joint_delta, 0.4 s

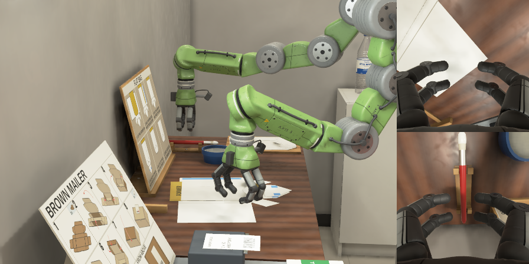R joints 16 36 32 26 38 -115 -68, 636 -352 75, 0 0 -100, -1 100 0, 36, tips 18 -26 131, 18 25 131, -18 26 131, -18 -26 131. L joints 16 -13 33 96 122 149 65, 425 284 51, 5 -4 -100, -78 63 -7, 44, tips 18 30 130, 18 -30 130, -18 -30 130, -18 29 130. Torso joints 726. Base. Camera 359 1881 617, 10 -97 -24, -99 -10 0

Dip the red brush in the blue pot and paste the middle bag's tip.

R499504488500493512494493t500505500i500496500m500496500r500504500 L500501500499500500500501t500500500i500500500m500500500r500500500 B500500500
